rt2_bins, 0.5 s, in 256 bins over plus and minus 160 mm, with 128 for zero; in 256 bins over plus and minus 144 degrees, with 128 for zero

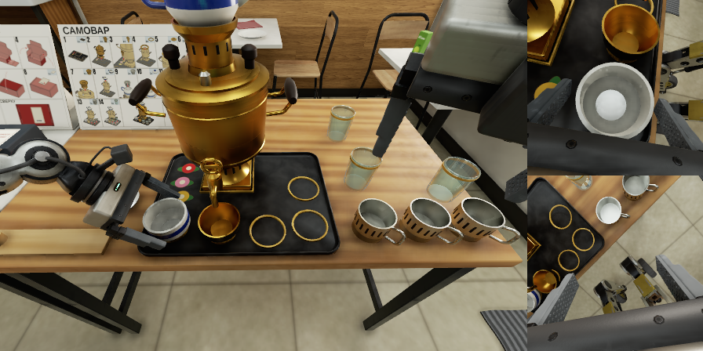R 271 -164 301, 22 -13 -97, -52 -85 0, 98. L 380 196 49, 2 -67 -74, -100 -2 0, 105. Base. Head 0 46. Camera 120 0 440, 69 0 -72, 0 -100 0

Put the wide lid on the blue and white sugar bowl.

0 128 128 128 128 128 128 27 130 139 145 130 128 128 106 128 128 128 128 128
